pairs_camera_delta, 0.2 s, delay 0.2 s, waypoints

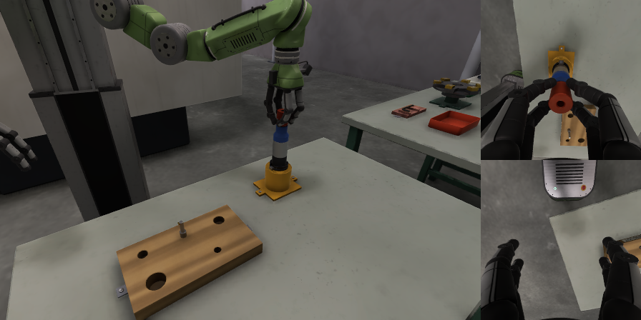R -496 13 495, 1 86 51, 95 -16 26, 126, tips 18 -74 147, 18 74 147, -18 74 147, -18 -74 147. L 115 -113 709, 1 86 51, 56 42 -71, 14, tips 19 15 146, 18 -15 147, -18 -10 147, -18 10 147. Base. Camera 497, -1 -86 -51

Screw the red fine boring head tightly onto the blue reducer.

R: position x=+0 y=+0 z=+0 rotation rx=+0.0 ry=+0.0 rz=-0.1 | L: position x=+0 y=+0 z=+1 rotation rx=-0.4 ry=-40.5 rz=-23.9 grip=+11 thumb thumb_x=-1 thumb_y=+4 thumb_z=+0 index index_x=+0 index_y=-6 index_z=-1 middle middle_x=+0 middle_y=-10 middle_z=-1 ring ring_x=+0 ring_y=+10 ring_z=+0 | base forward=+0 left=+0 turn_left=+0.0
